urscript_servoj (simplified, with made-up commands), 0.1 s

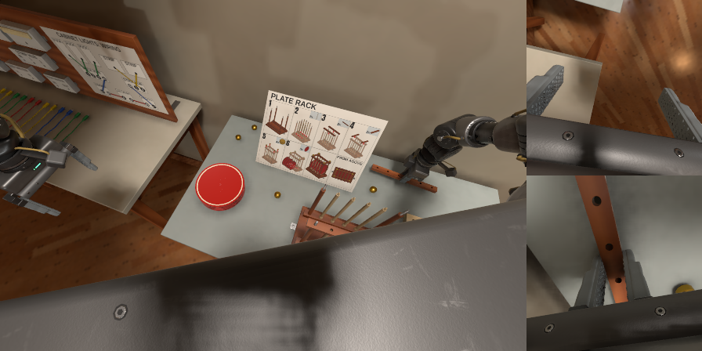R joints 65 60 -120 59 -38 13 45, 408 -644 821, 0 0 -100, -80 59 0, 21. L joints 119 59 -122 129 -75 7 -143, 402 380 1133, 0 0 -100, -87 50 0, 110. Torso joints 895. Base. Head -11 61. Camera 115 -13 1573, 47 -9 -88, -18 -98 0
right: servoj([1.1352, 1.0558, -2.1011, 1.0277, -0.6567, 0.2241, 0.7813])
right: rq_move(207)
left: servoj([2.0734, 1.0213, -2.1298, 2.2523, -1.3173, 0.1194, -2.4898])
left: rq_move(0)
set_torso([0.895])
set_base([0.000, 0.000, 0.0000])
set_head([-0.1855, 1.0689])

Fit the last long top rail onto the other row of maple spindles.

right: servoj([1.2904, 1.1613, -2.0844, 1.2002, -0.8042, 0.1510, 0.7661])
right: rq_move(255)
left: servoj([2.0736, 1.0224, -2.1299, 2.2522, -1.3173, 0.1192, -2.4908])
set_base([0.000, 0.000, 0.0001])
